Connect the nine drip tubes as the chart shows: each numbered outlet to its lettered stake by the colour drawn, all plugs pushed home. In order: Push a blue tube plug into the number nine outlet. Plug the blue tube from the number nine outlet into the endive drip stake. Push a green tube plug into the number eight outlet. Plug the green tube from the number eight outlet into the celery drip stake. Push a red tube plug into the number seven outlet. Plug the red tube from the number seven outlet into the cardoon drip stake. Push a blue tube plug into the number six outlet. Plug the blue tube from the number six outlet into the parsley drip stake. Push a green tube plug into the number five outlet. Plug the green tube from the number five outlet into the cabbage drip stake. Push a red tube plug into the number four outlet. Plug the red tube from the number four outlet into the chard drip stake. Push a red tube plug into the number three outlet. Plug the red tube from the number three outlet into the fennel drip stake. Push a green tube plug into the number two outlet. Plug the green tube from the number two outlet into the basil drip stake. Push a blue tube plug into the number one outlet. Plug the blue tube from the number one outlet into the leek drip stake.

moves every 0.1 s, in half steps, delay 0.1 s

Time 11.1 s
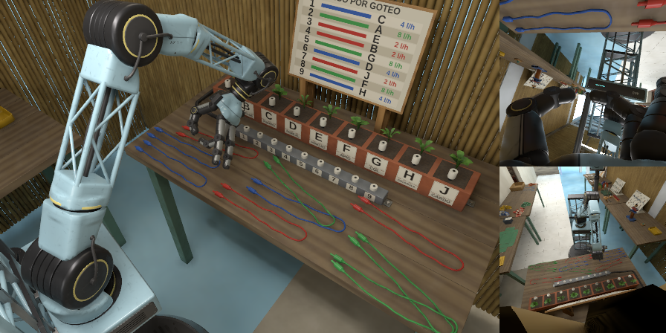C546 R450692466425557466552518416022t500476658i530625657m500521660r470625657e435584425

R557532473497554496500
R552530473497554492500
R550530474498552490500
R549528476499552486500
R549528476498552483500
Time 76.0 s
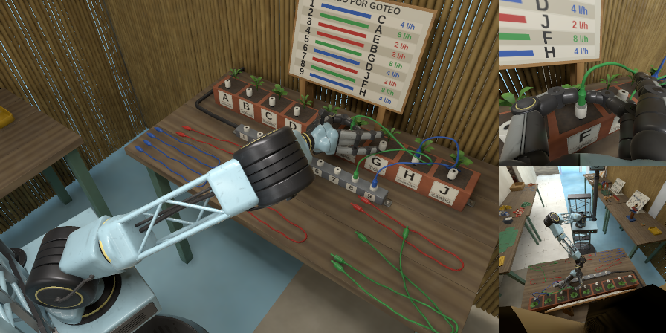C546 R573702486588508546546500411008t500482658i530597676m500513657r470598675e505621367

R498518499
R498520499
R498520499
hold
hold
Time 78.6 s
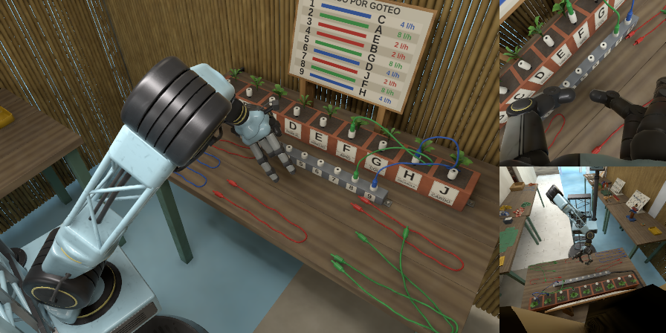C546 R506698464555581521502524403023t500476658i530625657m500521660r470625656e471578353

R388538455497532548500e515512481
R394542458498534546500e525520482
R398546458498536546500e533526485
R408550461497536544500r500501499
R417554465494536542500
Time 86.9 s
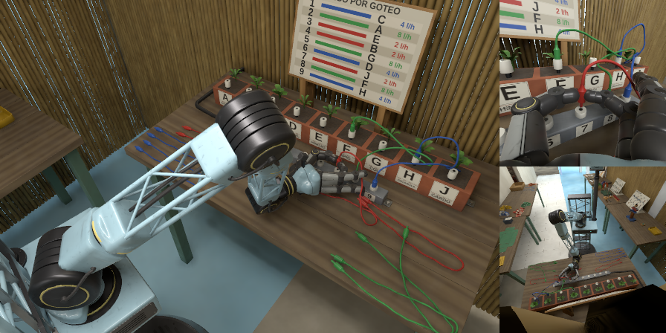C546 R558718460589500546546500411006t500482658i530595676m500512659r470603674e497613380

R500512500
R500512500
R500512500
R500512500
R500514500
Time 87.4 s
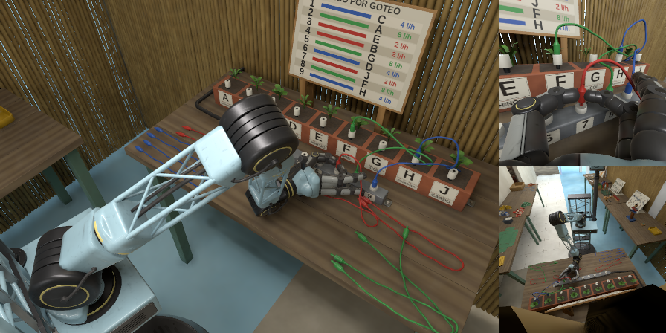C546 R558720460589500546546500411006t500483658i530594676m500512659r470603674e498615381

R500514500
R500516500
R502520501
R502522501
hold
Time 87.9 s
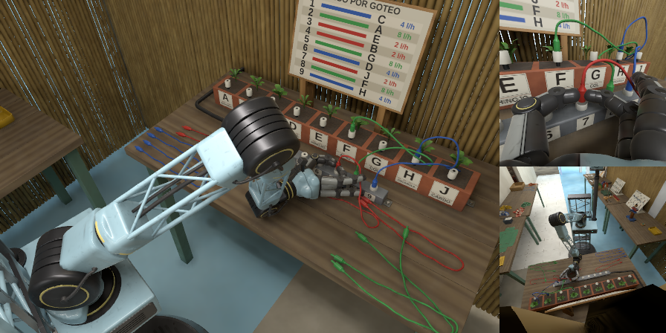C546 R558722460589500546546500411006t500483658i530594676m500512659r470603674e500617382

hold
R502510501500500500500i500501500
R500508500t500512493i500508497m500481488r500510494
Rt500501498i500520489m500496497r500517488
R500506500t500494501i500523487m500508501r500514490
R496504498t500493500i500519487m500510501r500516487
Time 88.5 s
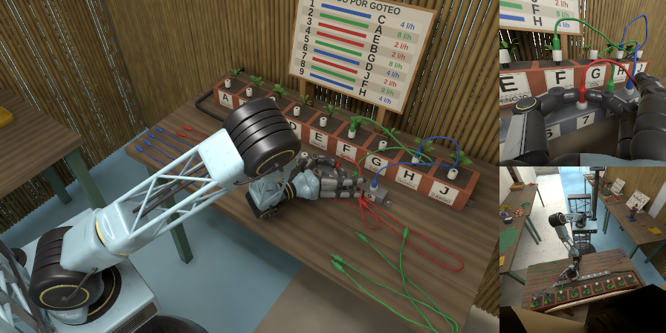C546 R558723460589500546546501411006t500483658i530602673m500513659r470609670e500617382

R488498496t500492501i500514489m500510501
R478492495499502502500t500493501m500506501
R467486494497506505500m500501500
R458480494493516514500t500499500
R453476495490524524500t500501500
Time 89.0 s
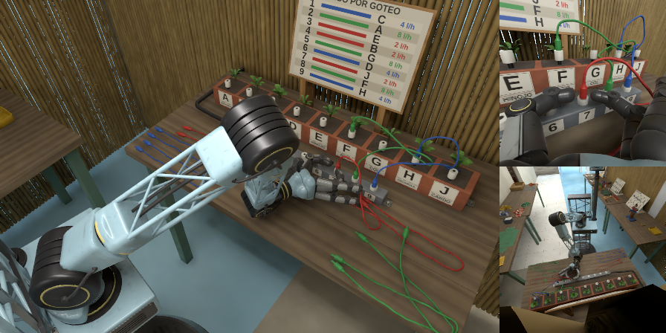C546 R554722459589502545545501411025t500475658i530624658m500523660r470624657e498614381

R450474496492530532500t500502500
R453476495494532537500
R454476496496534541500
R454474498497534544500e447434485
R450470496502532544500
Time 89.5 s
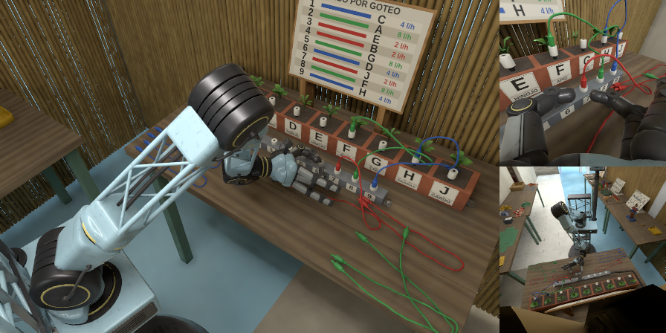C546 R542716457593529521520505402023t500476658i530624657m500522660r470625657e486598382

R445470494504530545500
R438470492503522542500
R438474493501512541500
R452484493497506544500
R469496495495506549500e486476454
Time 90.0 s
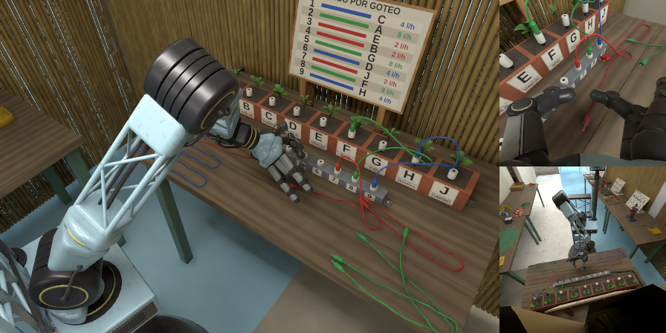C546 R526709455577563502495509401023t500476658i530624657m500522660r470625657e471581373

R483504498494508554500e511498454
R491506500496510554500e530518455
R497508501495510556500
R501512503495510556500
R504516502496508554500
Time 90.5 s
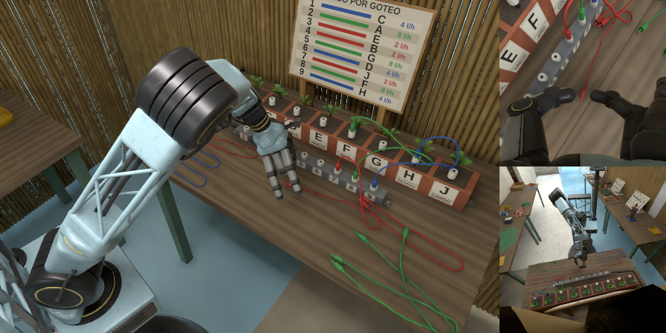C546 R521711454541591494485500401023t500476658i530624657m500522660r470625657e479586363

R502518501497506553500
R503518499496504546500
R504520500497504537500
R504520502498502526500
R502520501501502516500
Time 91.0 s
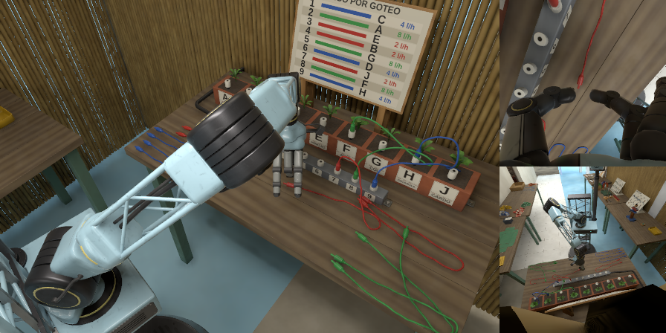C546 R521715454506599490482492402023t500476658i530624657m500522660r470625657e491599359

R501514498500500509500
hold
R500500500500500500500
hold
hold
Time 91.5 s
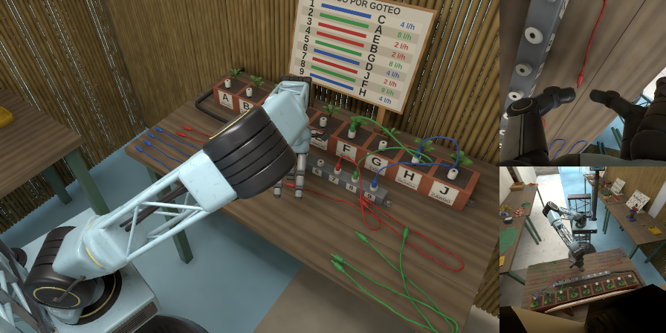C546 R521718454498599490482490402023t500476658i530624657m500522660r470625657e495604359

hold
hold
R500508500500504500500
R500518500500510500500
R498532499500516500500
R496540498500522500500
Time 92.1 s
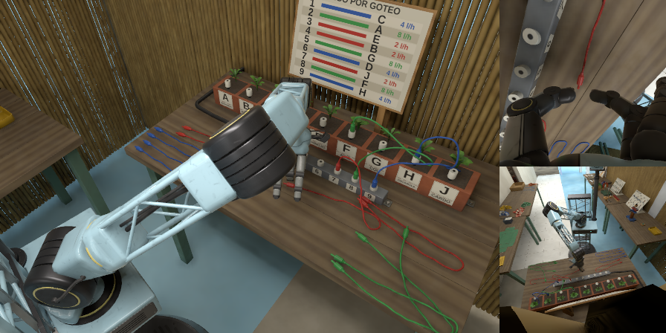C546 R521720454498599490479490403023t500476658i530624657m500522660r470625657e495604359

R497548496500524500500
R499552497500522500500
R498548499500514500500
R498542499
R500530500
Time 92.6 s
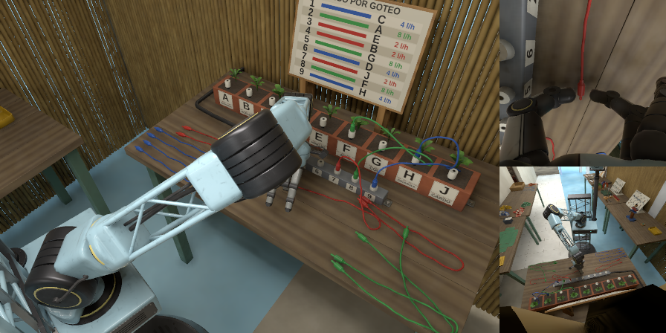C546 R520732454496599490462490408023t500476658i530624657m500522660r470625657e498608362

R500520500
hold
hold
R498502499
hold
